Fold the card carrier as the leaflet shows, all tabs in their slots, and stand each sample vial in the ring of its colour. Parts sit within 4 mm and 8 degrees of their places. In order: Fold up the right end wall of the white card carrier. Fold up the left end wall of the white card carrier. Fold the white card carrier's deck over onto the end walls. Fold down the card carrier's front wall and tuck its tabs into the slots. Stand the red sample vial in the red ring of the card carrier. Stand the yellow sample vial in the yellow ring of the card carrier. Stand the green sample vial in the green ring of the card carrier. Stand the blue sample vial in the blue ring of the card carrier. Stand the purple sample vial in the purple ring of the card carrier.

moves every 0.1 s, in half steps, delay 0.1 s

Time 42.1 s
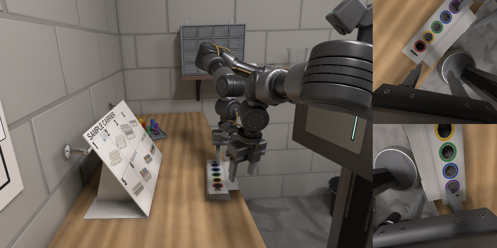C518 R535612465500600500400500504052e522515518 L537601421494598521592497540063e560516350

R500494500 L385510500512560507500
R500484500 L394518499512554507500
R500484500 L426532498508536507500
L460542500504520506500
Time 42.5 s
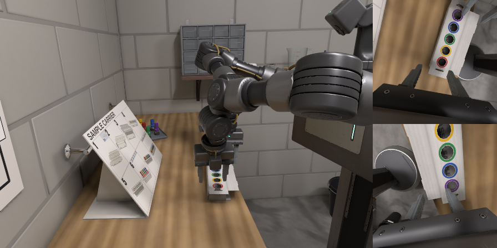C518 R535610465500600500400500504052e522514518 L515603420501595530600498501063e557520354

L485540501501508503500
L496528500
L500514500
L502506501
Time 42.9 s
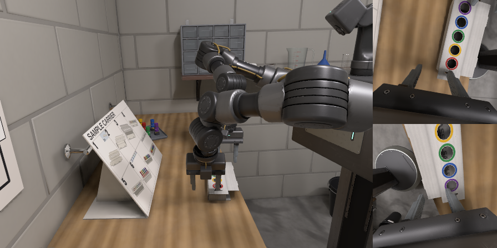C518 R535610465500600500400500504052e522514518 L511610420502595531600500495063e555526357

hold
R500500500
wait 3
R499500502
hold
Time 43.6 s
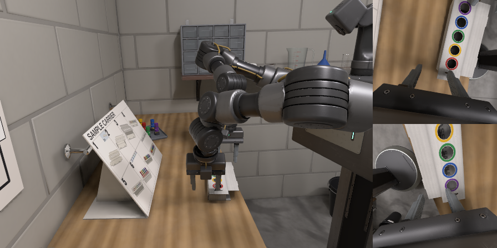C518 R535610465500600500400500504052e522514518 L511610420502595531600500496063e555526357

hold
hold
R476494491500500500540 L504510500
R455492483e502494494 L504516500
R455502483 L504516500
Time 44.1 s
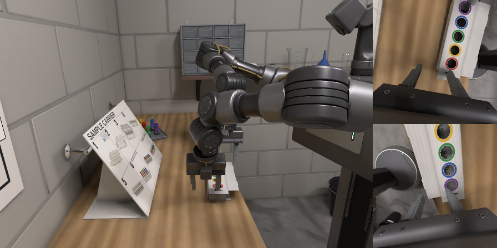C518 R533610465500600500400500504052e522514518 L512610420502595531600500496062e555526357

R470514489
R483524494 L504516500497502501500
R491526497
R496528499
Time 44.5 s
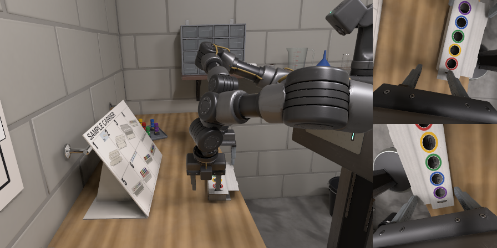C518 R527611462500600500400500504092e522515517 L512610420502595532600500495062e555526357

R494528500 L504516500
R489528500501502503500
R487526501500502504500
R489518500500500504500
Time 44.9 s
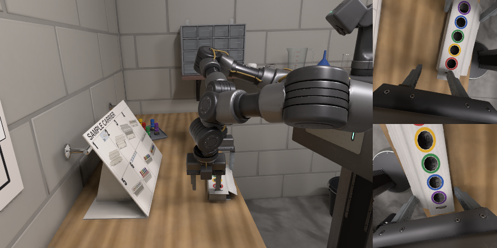C518 R526617462500600500400500504092e520519516 L512610420502595531600500495062e555526357

hold
hold
R498502499499500502500
hold
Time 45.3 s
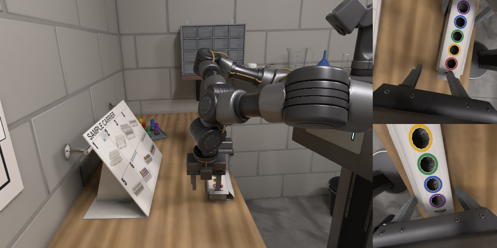C518 R524619462499600500400498504093e519521515 L512610420502595531600499495062e555526357

hold
R498500499500500500461
L502516501499500502500
hold
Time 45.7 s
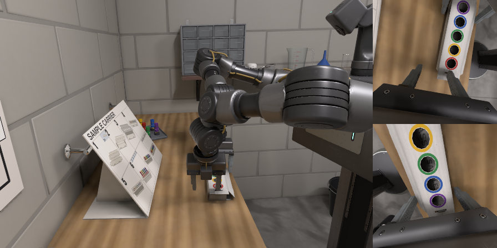C518 R524619462498600500400498504093e519521515 L512610420502595531600499495062e555526357

L502516501
hold
hold
R500502500500500496500
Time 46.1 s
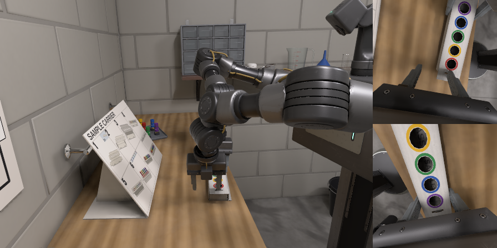C518 R524619462498600500400498505061e519521515 L512610421502595532600499495062e555526357

R498500499499500491500
R498498499500500487500
R496500499500500489490
R494500500499500491500
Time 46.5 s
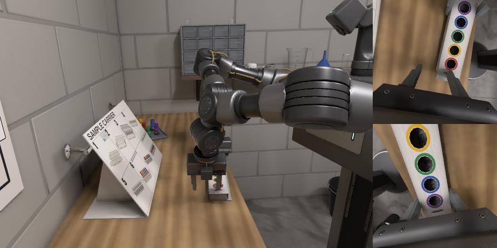C518 R524618462502600500400502505061e519521516 L512610421502595532600499495062e555526357

R492502499
R492504499501500498500
hold
hold
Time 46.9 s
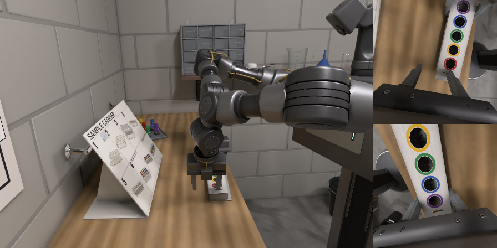C518 R524618462506600500400506504061e519521517 L512610421502595532600499495062e555526357

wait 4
R496504499500502500507 L500500500
L504490501
L521488508
L538496512
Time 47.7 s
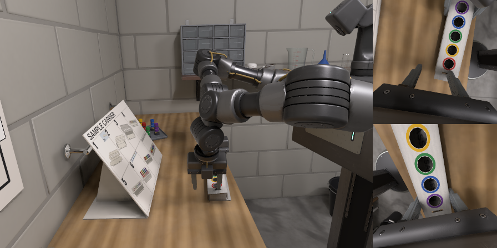C518 R523618462506600499400506504061e519521517 L513609421502595531600500495063e555525357

L533516510
L514530503
L502524501
L500518500
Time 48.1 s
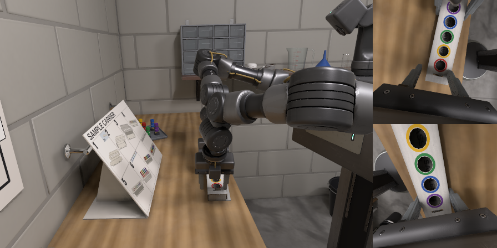C518 R523618462505600500400505505062e519522517 L518611422501595531600500495063e556526354

R500504500501500503500
R502504501500500506500
hold
R500504500
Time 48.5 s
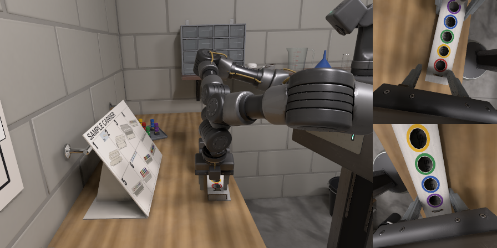C518 R523618462503600499400503505062e519521517 L518611422502595531600499495063e555526355

R498504499501498503500
hold
hold
R498504499501498503514
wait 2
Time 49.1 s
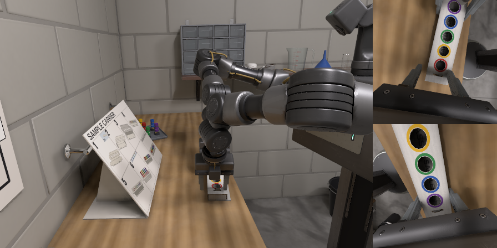C518 R523618462502600500400502505064e519521517 L518611422502595531600499495063e555526355

hold
R498478499 L501494492499494504500
R498440499e518452509 L505460481496482505500e516462478
R493406506499502502500e530430524 L511442459492460510500
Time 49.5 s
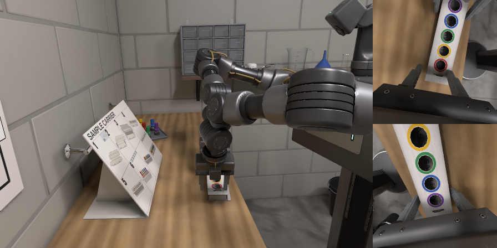C518 R523616462502600500400502504076e519521516 L518611421501595530600500498063e556526354

R488392521499506504500e538428542 L520452433486434516500
R468414546496516505500 L527476414482416519500
R440456576491526507500 L527486410482410519500
R421492599488532509500 L525490409482408519500
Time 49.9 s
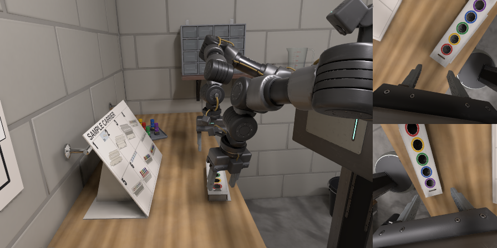C518 R519598468498600498401499512076e526508525 L522602407479596517590512543063e561517345

R418504608488534510500 L527490408483408517500e515456512
R418502608490536511500 L529486410483414517500e516440531
R420498603489538513500 L530486417484424515500e517430551
R420498603489538513500 L523490438488444510500e516442550
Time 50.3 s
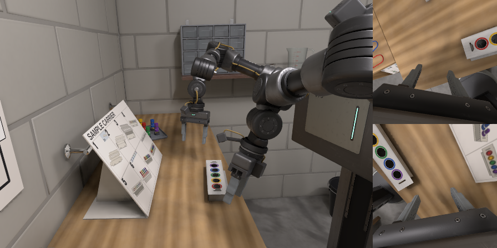C518 R502598489490599491407494535076e533514547 L528600390465593489547528583063e565508345

R416500606489538513500 L512496468492470504500e507468532
R416502608489538513500 Le501490513
R415500605489538513500
R417500604489538513500e528524540 L501502498500500500500
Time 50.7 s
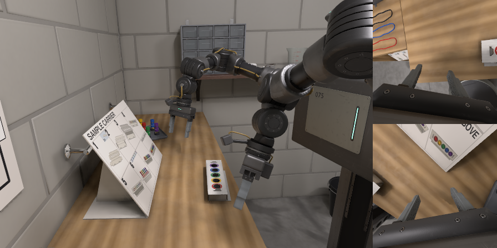C518 R485597510479597486420491559076e541521562 L530599384465591478530533590063e567501351

R416498606489538513500
R416498608488540515500
R416498608488540515500 L500500500
R416500606491538514500
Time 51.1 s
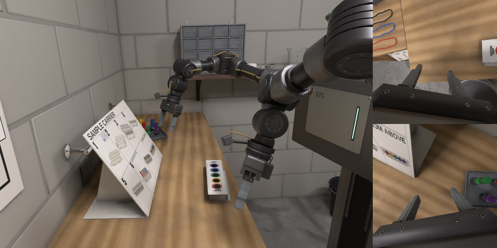C518 R469597531467593485439492579076e546526569 L530599384465591478530533590063e567501351

R416498606491538514500
R416498608489538513500
R415496609489538513500
R416498608489536513500
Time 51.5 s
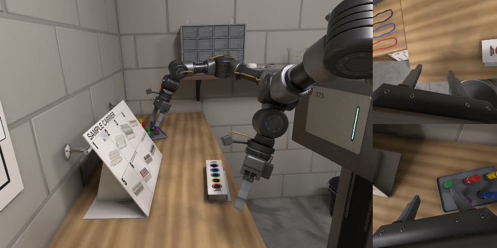C518 R452597553456589487463495593076e545530569 L530599384465591478530533590063e567501351

R417498604491534514500
R426504590493530512500
R446516565495522509500
R467522537498514506500
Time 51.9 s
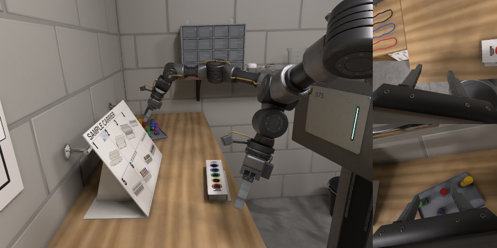C518 R438597573448585492484499599076e535534560 L530599384465591478530533590063e567501351

R484518515
hold
hold
R499500497
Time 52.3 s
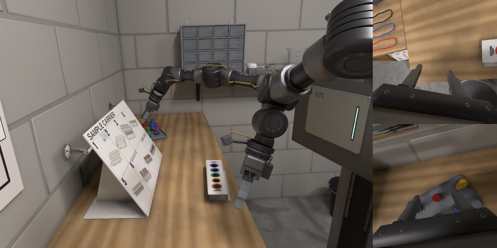C518 R435601577446584494488500599076e531539555 L530599384465591478530533590063e567501351

hold
hold
R500502500500500500468
R500506500
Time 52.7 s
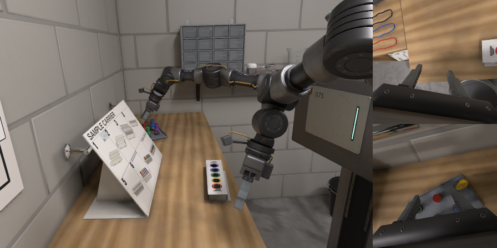C518 R434601576446584494488500599076e531539555 L530599384465591478530533590063e567501351

R498524499
R498540499
R500542500
R500530500
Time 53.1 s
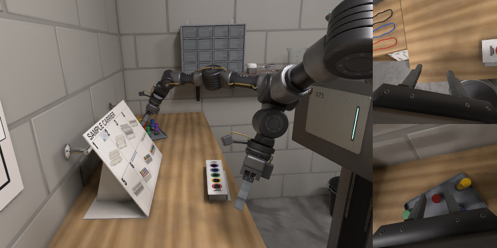C518 R434606576446584494488500599044e530541554 L530599384465591478530533590063e567501351

R503514499
hold
hold
hold
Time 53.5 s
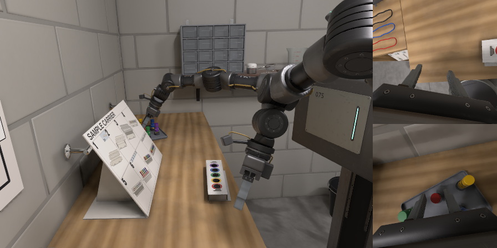C518 R434609576446584494488500599044e531543555 L530599384465591478530533590063e567501351

hold
R500500500500500500472
hold
hold
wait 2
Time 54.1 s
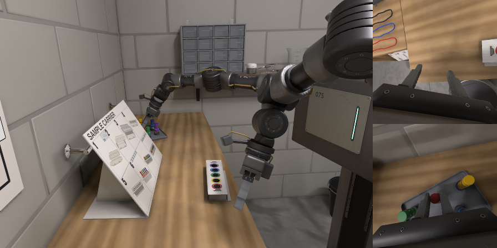C518 R434609576446584494488500599022e531543555 L530599384465591478530533590063e567501351

hold
R500490500500500500492
R500472500
R501442498
R502410494
